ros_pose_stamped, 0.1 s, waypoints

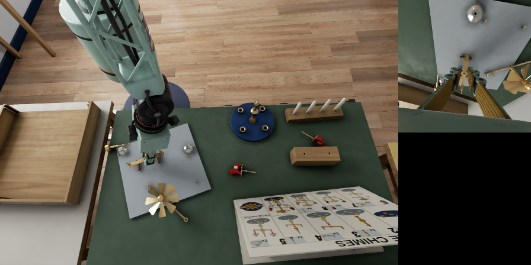R 203 -559 863, -32 -13 -94, 35 -94 1, 21. Camera 466 -801 1602, -10 41 -91, 99 3 -10
pose: {position: {x: 0.2026, y: -0.5591, z: 0.8627}, orientation: {x: 0.969, y: 0.176, z: -0.170, w: 0.036}}
gripper: {position: 0.0209}

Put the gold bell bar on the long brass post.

pose: {position: {x: 0.2404, y: -0.5395, z: 0.8994}, orientation: {x: 0.969, y: 0.177, z: -0.170, w: 0.031}}
gripper: {position: 0.0096}
